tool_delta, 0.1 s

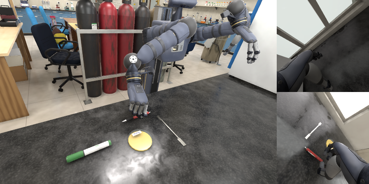R 22 391 446, -19 98 -11, 51 0 -86, 11, tips 17 28 107, 17 66 108, 6 43 74, -10 40 66, -22 39 59. L 492 166 656, 0 100 0, -52 0 85, 96, tips 15 12 123, 21 -106 124, 4 -106 125, -13 -107 122, -28 -104 102. Camera 409, 5 53 85, 100 -9 0

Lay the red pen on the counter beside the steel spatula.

R501500502500500499499t500500500i500500500m500500500r500500500l500500500 L500500500
